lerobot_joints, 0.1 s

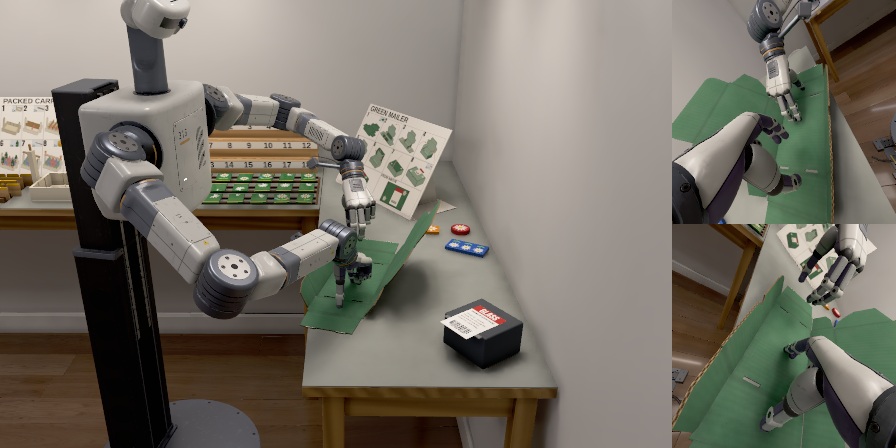R joints 58 26 -82 95 72 -48 -19, 478 41 815, 2 4 -100, 15 99 4, 96, tips 15 -13 123, 24 106 124, 7 104 125, -10 40 66, -21 39 60. L joints 50 69 -65 115 91 -47 -29, 457 217 892, 3 -6 -100, -42 90 -6, 58, tips 15 -11 125, 23 -83 126, 6 -83 126, -10 -40 66, -22 -39 60. Torso joints 700. Base. Camera 736 -1294 1594, -19 89 -40, 98 21 0
{"right_j1.pos": 58.0, "right_j2.pos": 26.4, "right_j3.pos": -81.7, "right_j4.pos": 94.8, "right_j5.pos": 72.3, "right_j6.pos": -48.1, "right_j7.pos": -18.9, "right_grip.pos": 100, "right_thumb_x.pos": 14.7, "right_thumb_y.pos": -12.7, "right_thumb_z.pos": 122.8, "right_index_x.pos": 23.7, "right_index_y.pos": 106.3, "right_index_z.pos": 124.1, "right_middle_x.pos": 6.9, "right_middle_y.pos": 103.9, "right_middle_z.pos": 125.4, "right_ring_x.pos": -9.8, "right_ring_y.pos": 40.4, "right_ring_z.pos": 66.2, "right_little_x.pos": -21.4, "right_little_y.pos": 39.4, "right_little_z.pos": 60.1, "left_j1.pos": 50.1, "left_j2.pos": 69.1, "left_j3.pos": -65.1, "left_j4.pos": 115.1, "left_j5.pos": 91.0, "left_j6.pos": -46.9, "left_j7.pos": -29.3, "left_grip.pos": 60, "left_thumb_x.pos": 14.9, "left_thumb_y.pos": -10.6, "left_thumb_z.pos": 124.6, "left_index_x.pos": 23.4, "left_index_y.pos": -83.1, "left_index_z.pos": 125.8, "left_middle_x.pos": 6.0, "left_middle_y.pos": -83.5, "left_middle_z.pos": 125.6, "left_ring_x.pos": -9.9, "left_ring_y.pos": -40.1, "left_ring_z.pos": 66.5, "left_little_x.pos": -21.6, "left_little_y.pos": -39.2, "left_little_z.pos": 59.9, "t1.pos": 699.8, "forward.pos": 0.0, "left.pos": 0.0, "turn_left.pos": 0.0}

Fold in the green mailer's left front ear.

{"right_j1.pos": 57.8, "right_j2.pos": 25.1, "right_j3.pos": -82.7, "right_j4.pos": 92.5, "right_j5.pos": 72.3, "right_j6.pos": -49.1, "right_j7.pos": -19.1, "right_grip.pos": 100, "right_thumb_x.pos": 15.7, "right_thumb_y.pos": -10.9, "right_thumb_z.pos": 123.8, "right_index_x.pos": 23.6, "right_index_y.pos": 106.3, "right_index_z.pos": 124.3, "right_middle_x.pos": 4.9, "right_middle_y.pos": 111.3, "right_middle_z.pos": 126.3, "right_ring_x.pos": -9.8, "right_ring_y.pos": 39.9, "right_ring_z.pos": 65.5, "right_little_x.pos": -21.2, "right_little_y.pos": 39.4, "right_little_z.pos": 60.2, "left_j1.pos": 47.4, "left_j2.pos": 73.9, "left_j3.pos": -65.2, "left_j4.pos": 119.3, "left_j5.pos": 83.4, "left_j6.pos": -40.4, "left_j7.pos": -15.3, "left_grip.pos": 61, "left_thumb_x.pos": 14.6, "left_thumb_y.pos": -10.0, "left_thumb_z.pos": 124.5, "left_index_x.pos": 23.3, "left_index_y.pos": -82.5, "left_index_z.pos": 125.8, "left_middle_x.pos": 6.0, "left_middle_y.pos": -83.4, "left_middle_z.pos": 125.7, "left_ring_x.pos": -10.0, "left_ring_y.pos": -40.1, "left_ring_z.pos": 65.8, "left_little_x.pos": -21.1, "left_little_y.pos": -39.2, "left_little_z.pos": 59.3, "t1.pos": 698.9, "forward.pos": 0.0, "left.pos": 0.0, "turn_left.pos": 0.0}
